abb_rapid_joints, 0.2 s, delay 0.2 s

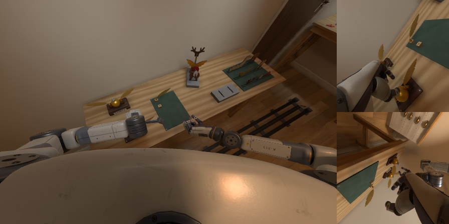R joints 29 65 -86 125 -86 -9 32, 375 -95 154, 88 41 -23, -46 85 -25, 22, tips 15 21 124, 15 73 126, 7 43 74, -10 40 66, -22 39 59. L joints 25 42 -72 134 -2 -111 84, 353 188 128, -5 20 -98, -95 -31 -1, 15, tips 15 -26 124, 15 -68 125, 6 -43 74, -10 -40 66, -22 -39 59. Torso joints 832. Base. Head 3 62. Camera 113 4 718, 47 2 -88, 5 -100 0
T_ROB_R: MoveAbsJ [29.0,65.0,-85.9,124.6,-86.1,-9.0,31.9], vmax, fine, tool0;
T_ROB_R: g_MoveTo 22.1;
T_ROB_R: Set_thumb [15.1,21.0,124.0];
T_ROB_R: Set_index [15.3,72.8,125.7];
T_ROB_R: Set_middle [6.6,43.4,73.7];
T_ROB_R: Set_ring [-10.1,40.2,65.9];
T_ROB_R: Set_little [-21.6,39.1,59.4];
T_ROB_L: MoveAbsJ [25.3,42.5,-71.7,133.8,-1.6,-110.7,83.5], vmax, fine, tool0;
T_ROB_L: g_MoveTo 14.9;
T_ROB_L: Set_thumb [15.1,-25.8,124.3];
T_ROB_L: Set_index [15.1,-68.3,125.4];
T_ROB_L: Set_middle [5.9,-43.1,74.0];
T_ROB_L: Set_ring [-9.9,-40.3,65.9];
T_ROB_L: Set_little [-21.6,-38.8,59.1];
Set_torso [831.9];
Set_base [0.0,0.0,0.0];
Set_head [3.1,61.9];

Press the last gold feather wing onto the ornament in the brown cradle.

T_ROB_R: MoveAbsJ [31.4,68.3,-85.8,124.3,-99.0,13.6,25.3], vmax, fine, tool0;
T_ROB_R: g_MoveTo 22.7;
T_ROB_R: Set_thumb [15.2,20.8,124.0];
T_ROB_R: Set_index [15.2,72.5,125.7];
T_ROB_R: Set_middle [6.6,43.4,73.9];
T_ROB_R: Set_little [-21.2,39.2,58.8];
T_ROB_L: MoveAbsJ [35.2,31.0,-65.6,118.9,5.7,-112.9,78.1], vmax, fine, tool0;
T_ROB_L: g_MoveTo 14.6;
T_ROB_L: Set_thumb [15.3,-25.9,124.3];
T_ROB_L: Set_index [14.7,-68.6,125.3];
T_ROB_L: Set_middle [5.8,-43.3,74.3];
T_ROB_L: Set_ring [-10.0,-40.2,65.6];
T_ROB_L: Set_little [-21.4,-38.9,59.1];
Set_base [0.1,-0.1,0.0];
Set_head [3.0,61.8];
